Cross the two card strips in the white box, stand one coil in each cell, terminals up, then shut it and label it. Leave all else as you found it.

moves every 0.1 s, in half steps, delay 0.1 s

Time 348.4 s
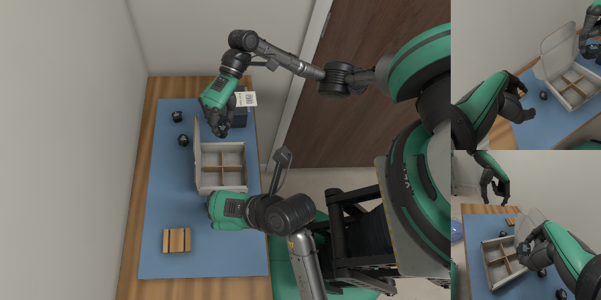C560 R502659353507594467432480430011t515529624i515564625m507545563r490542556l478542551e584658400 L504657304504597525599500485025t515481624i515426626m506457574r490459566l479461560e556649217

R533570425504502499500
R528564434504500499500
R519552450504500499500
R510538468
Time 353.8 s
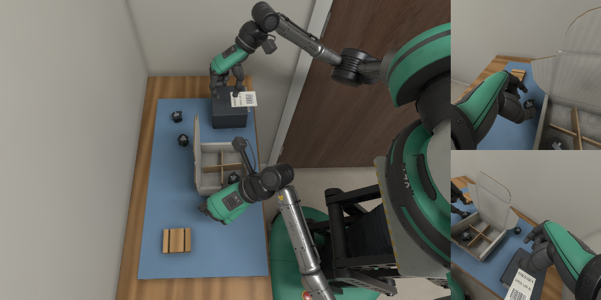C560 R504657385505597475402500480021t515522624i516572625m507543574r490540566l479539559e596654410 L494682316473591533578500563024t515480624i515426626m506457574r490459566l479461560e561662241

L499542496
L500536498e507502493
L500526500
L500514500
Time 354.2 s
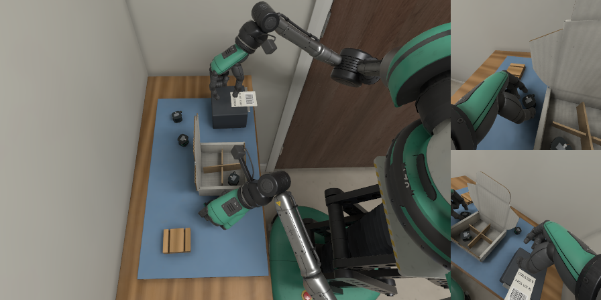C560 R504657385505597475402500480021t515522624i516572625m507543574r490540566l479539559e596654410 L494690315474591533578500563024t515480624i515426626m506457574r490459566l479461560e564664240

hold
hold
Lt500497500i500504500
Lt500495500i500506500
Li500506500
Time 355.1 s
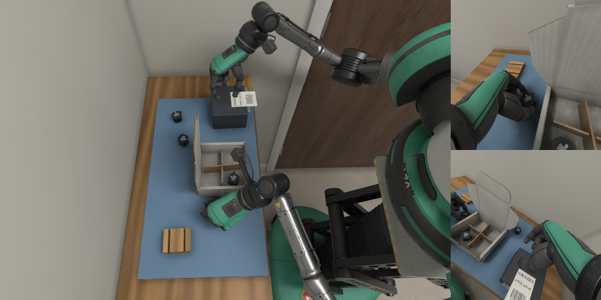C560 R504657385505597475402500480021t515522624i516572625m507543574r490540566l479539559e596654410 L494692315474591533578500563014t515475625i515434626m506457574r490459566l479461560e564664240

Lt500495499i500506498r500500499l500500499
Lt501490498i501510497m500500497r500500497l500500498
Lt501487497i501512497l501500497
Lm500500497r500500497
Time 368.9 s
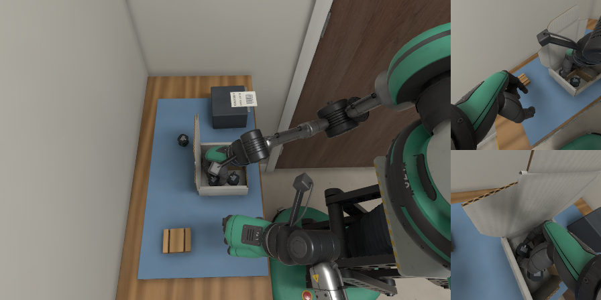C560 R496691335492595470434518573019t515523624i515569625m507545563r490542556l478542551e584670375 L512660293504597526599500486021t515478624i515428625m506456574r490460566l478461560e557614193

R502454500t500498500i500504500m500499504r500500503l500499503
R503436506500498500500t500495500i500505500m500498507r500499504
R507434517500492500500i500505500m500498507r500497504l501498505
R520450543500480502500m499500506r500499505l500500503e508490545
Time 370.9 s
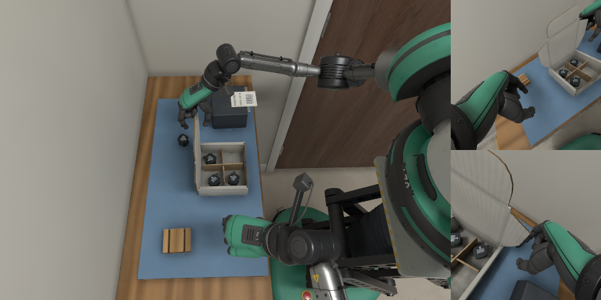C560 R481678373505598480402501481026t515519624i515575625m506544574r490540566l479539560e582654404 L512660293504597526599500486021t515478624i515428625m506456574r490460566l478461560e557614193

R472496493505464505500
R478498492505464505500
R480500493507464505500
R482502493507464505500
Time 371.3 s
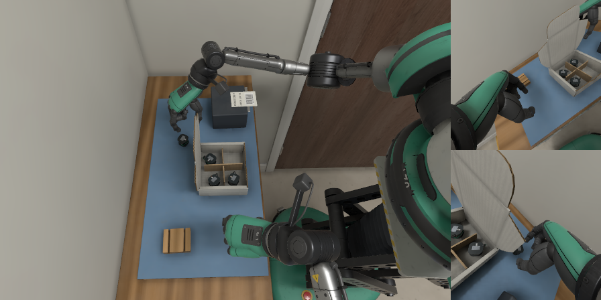C560 R476678372507599485409500459026t515519624i515575625m506544574r490540566l479539560e574650402 L512660293504597526599500486021t515478624i515428625m506456574r490460566l478461560e557614193

R484502493507464505500
R488506492505466505500
R491510494505470505500
R493516497505476503500
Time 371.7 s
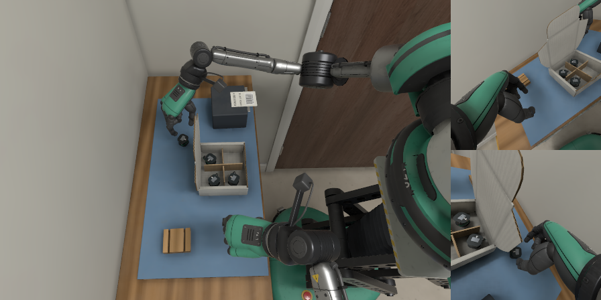C560 R472679371507599491424499435026t515519624i515575625m506544574r490540566l479539560e567647399 L512660292504597526599500486021t515478624i515428625m506456574r490460566l478461560e557614193

R496516499504484501500
R498510498502492500500
hold
hold
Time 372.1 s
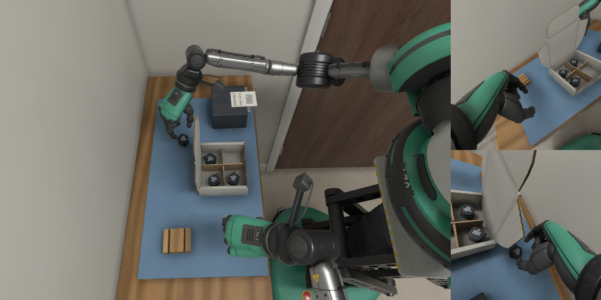C560 R471682370507600494431500428026t515519624i515575625m506544574r490540566l479539560e564646397 L512660292504597526599500486021t515478624i515428625m506456574r490460566l478461560e557614193

hold
R500516500
R498532500498500502500
R498542498
R498540500
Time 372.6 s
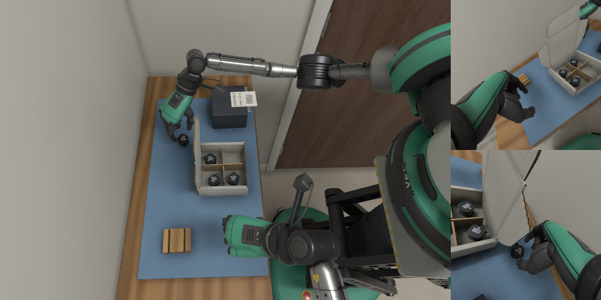C560 R471686370506600494431499428026t515519624i515575625m506544574r490540566l479539560e565647397 L512660292504597526599500486021t515478624i515428625m506456574r490460566l478461560e557614193

R500536498
R500528500
R500514500
hold
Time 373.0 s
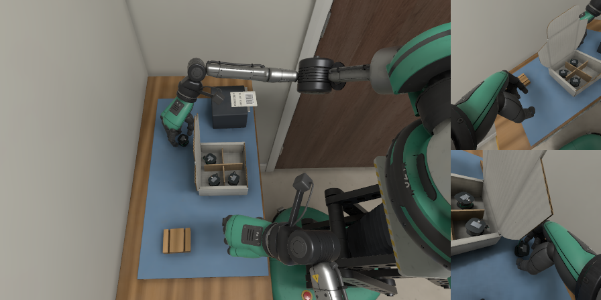C560 R471692370506600493431499428026t515519624i515575625m506544574r490540566l479539560e565649395 L512660292504597526599500486021t515478624i515428625m506456574r490460566l478461560e557614193

hold
Rt501504500i500496500
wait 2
Rt500503500i500496500
Ri500496500
Rt500503500
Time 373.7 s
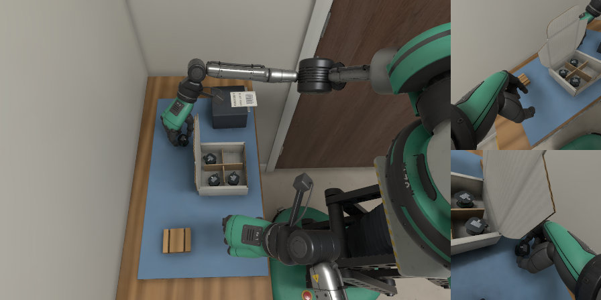C560 R471693370506600493431499428020t515523624i516572625m506544574r490540566l479539560e565649395 L512660292504597526599500486021t515478624i515428625m506456574r490460566l478461560e557614193

Rt500503500i500496500
Ri500496500
Rt499503500i499496500
Rt500503500i500496500
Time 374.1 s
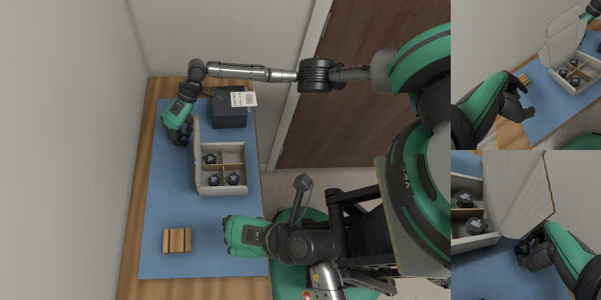C560 R471693370506600493431499428015t515526624i516567625m506544574r490540566l479539560e565649395 L512660292504597526599500486021t515478624i515428625m506456574r490460566l478461560e557614193

Ri499500500
Ri500497499
Rt501506499i501492498m500500498r500500498l500500498
Rt500503499i501494498m500500497r500500497
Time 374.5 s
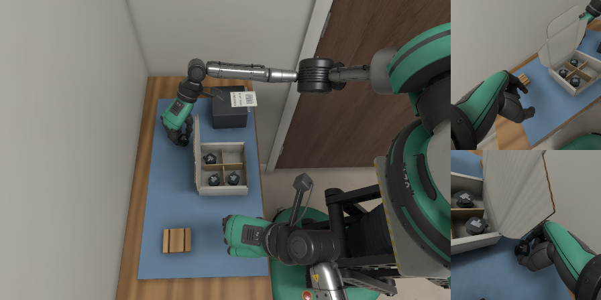C560 R471693370506600493431499428013t515527624i515566625m506544574r490540566l479539559e565649395 L512660293504597526599500486021t515478624i515428625m506456574r490460566l478461560e557614193

Rt500504499i501495499l500500497
Rt500505499m500500497r500500497
Rm500500497r500500497l501501498
Ri500495499m500500497l501501498
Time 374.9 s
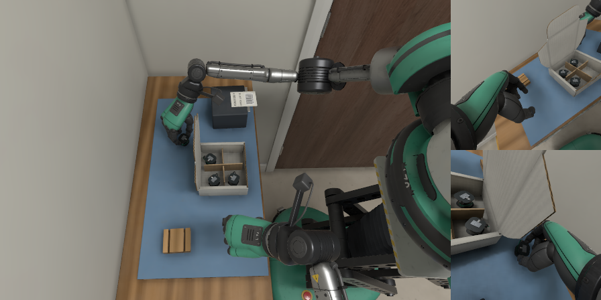C560 R471693370506600493431499428012t515527624i516564625m506544571r490540563l479539557e565649395 L512660292504597526599500486021t515478624i515428625m506456574r490460566l478461560e557614193

Rm500500497r500501498l500501498
R502488502t500506499i500494499m500500497r500501498l500501498
R505466503
R514442512m500500498r500501498l500501498
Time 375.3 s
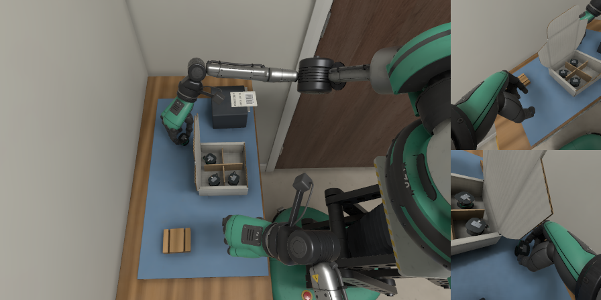C560 R471692370506600493431499428012t515527624i515564625m506544567r490541560l479540554e565649395 L512660292504597526599500486021t515478624i515428625m506456574r490460566l478461560e557614193

R527426523i501493498
R545426536502502500500t500507498m500501499
R562432547t500508498i501492498m500501499r500501499l500500499
R577450543500502498500t501509498m500501498r500501498
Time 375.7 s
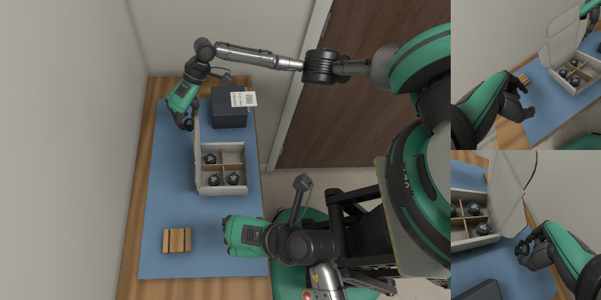C560 R478677376505600495430500428012t515527624i515564625m506544565r490542558l478541552e569647401 L512660292504597526599500486021t515478624i515428625m506456574r490460566l478461560e557614193

R591466528500504498500t501510498i502490498
R593482495499504496500t501511497i502490497r499501499l500500499
R583496456499504496500
R569508424
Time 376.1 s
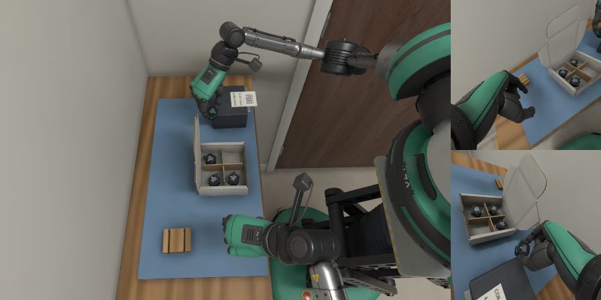C560 R495671379506600494428500430011t515528624i516564625m506545563r490543556l478541551e584647412 L512660293504597526599500486021t515478624i515428625m506456574r490460566l478461560e557614193

R556512408
R546514406
R536516412
R528518430
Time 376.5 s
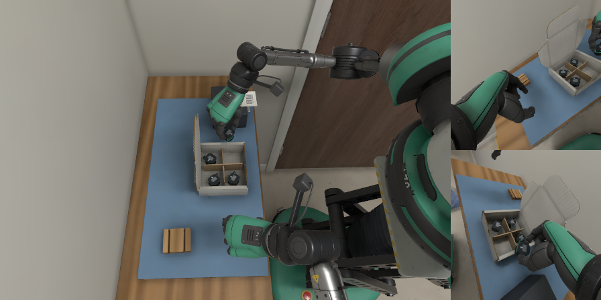C560 R506673361506600494428501431011t515528624i516564625m506545563r490543556l478541551e592651411 L512660292504597526599500486021t515478624i515428625m506456574r490460566l478461560e557614193

R519520452
R511516472
R504508489
hold
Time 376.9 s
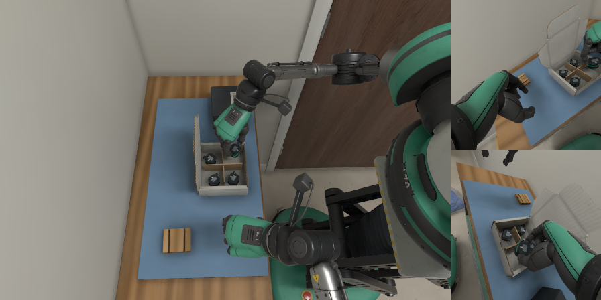C560 R510677352507600494428501431011t515528624i516564625m506545563r490543556l478541551e593654409 L512660292504597526599500486021t515478624i515428625m506456574r490460566l478461560e557614193

hold
hold
R501520506498500502500
R501542508
R501558508
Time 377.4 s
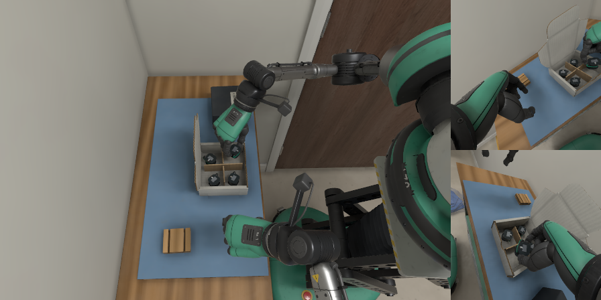C560 R510678352506600494428500431011t515528624i516564625m506545563r490543556l478541551e594655409 L512660292504597526599500486021t515478624i515428625m506456574r490460566l478461560e557614193

R498556502
R495544497
R494528491
hold
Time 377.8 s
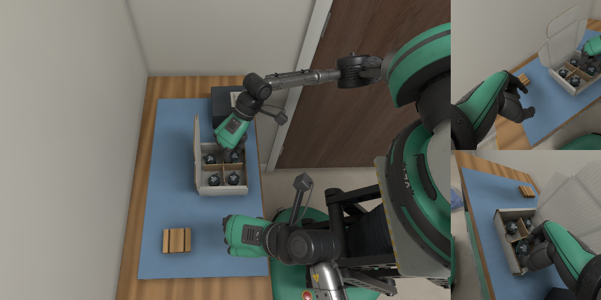C560 R510688353506600493428500431011t515528624i516564625m506545563r490543556l478541551e597657408 L512660293504597526599500486021t515478624i515428625m506456574r490460566l478461560e557614193

hold
R500498500
hold
hold
hold
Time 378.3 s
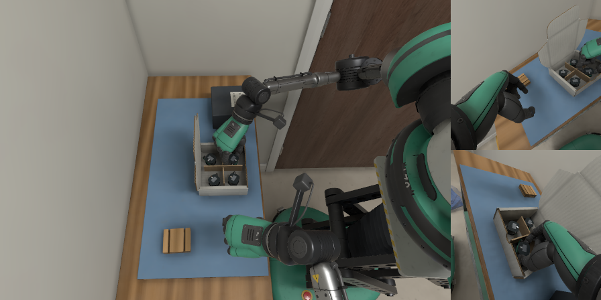C560 R509691352506600493428499431011t515528624i516564625m506545563r490543556l478541551e597657407 L512660293504597526599500486021t515478624i515428625m506456574r490460566l478461560e557614193

Rt501507498i501492498
Rt500502499i500497499
Rt500499500i500501500
Rt500499500i500502500
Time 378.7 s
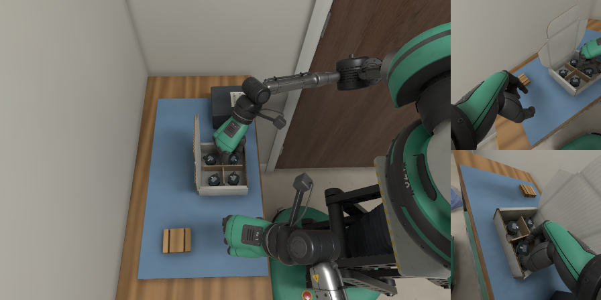C560 R509691352506600493428499431012t515527624i516564625m506545563r490543556l478541551e597657407 L512660292504597526599500486021t515478624i515428625m506456574r490460566l478461560e557614193

Rt500499500i500502500
Rt500498500i500502500
Rt500495500i500506500m500499502r500499501l500499501
Rt500495500m500499505r500498504l501498503
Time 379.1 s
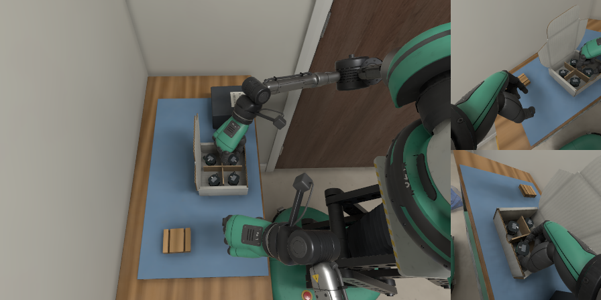C560 R509691352506600493428499431016t515525624i516567625m506545563r490543556l478541551e597657407 L512660292504597526599500486021t515478624i515428625m506456574r490460566l478461560e557614193

Rm500498507r500499503l501498505
Rm500499507r501498504l501500504
R500496500m500500506r500499505l501500503 L500500500502500500500t500498500i500502500
R500476500t500500501 L491500506506496501500t500495500i500504500
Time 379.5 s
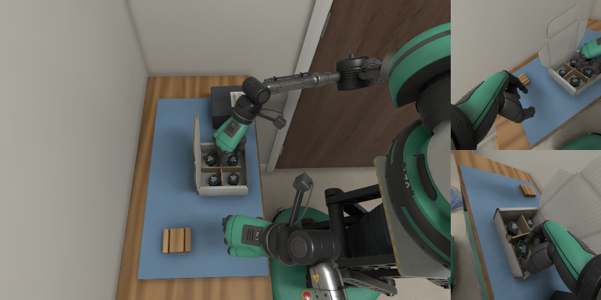C560 R509691352506600493428499431021t515521624i516572625m506543571r490541561l478540556e597657407 L512660293504597526599500486021t515478624i515428625m506456574r490460566l478461560e557614193

R500452500t500502501i499498500m500501503r500500505l500499504 L482498512513490502500i500504500
R498434502498502498500t500508500i499492500m500500501r500500503 L471498518519484503500t500496500i500504500
R497428505491506498500t500502500i500499500l500500502 L461498521525480501500t500496500i500504500
R491436508483512495500t501507499i501494499m500500499r500500499l501500499 L456500527527478503500i500504500
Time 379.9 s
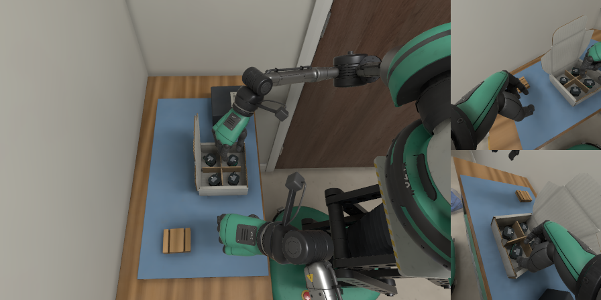C560 R509681352506600492427499431016t515525624i515569625m506544574r490540566l478539560e595656408 L508660296500593536600502494014t515473624i516432625m506456574r490460566l478461560e557615194

R486448513475518495500t500503500i500497500m500500501r500501500l501500500 L456500528529476503500
R485462517468522494500t500504500r500501500 L456498528529476503500t500494498i500507498m500500498r500500498l501500498e489520516
R483472519468524494500t500503500i500497500m500500501r500500501 L456498528529476503500t500499500i500501500m500501500r500501500l501500500e487520519
R482474522468524494500t500501500i500498500 L458500526529476505500t500496499i500504499m500500499r500500499l501500499e488524521
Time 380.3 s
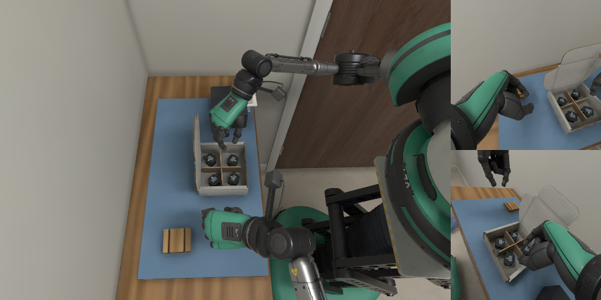C560 R506670354507596473419490443010t515529624i515565625m506543575r490541566l479539560e595655408 L498659302492584553599503511006t515468624i516438625m506456573r490460565l479461559e555620197

R478474522468522494500t501505499i501494499m500500498r500500499l500500499 L458500528529476505500t501494499i501506499m500500497r500499498l500499498
R474468525468522494500t500499500i499500500m500500499r500500499l500501500 L460498526527478503500t500501500i499500500m500500501r500500501l500500501
R471458528468522494500t500504499i500496499l500500499 L464498523523480504500i499497501
R463444533468522494500t499499501i499501501m500500501r500500501l500500501 L473500517519484503500t499505501m500500502r500500502l500500502
